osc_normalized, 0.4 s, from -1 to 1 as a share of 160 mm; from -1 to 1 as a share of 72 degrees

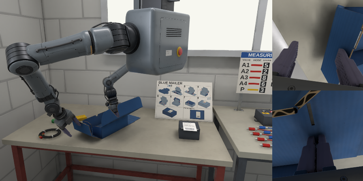R 402 -133 19, -34 -3 -94, 8 -100 0, 7. L 394 241 91, 2 -54 -84, 4 -84 54, 68. Base. Camera -551 823 599, 62 -74 -26, -77 -64 0

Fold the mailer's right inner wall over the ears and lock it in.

[0.000, 0.000, 0.000, 0.000, 0.000, 0.000, 0.88, 0.017, -0.435, -0.098, -0.168, -0.006, -0.004, -0.44, 0.000, 0.000, 0.000]
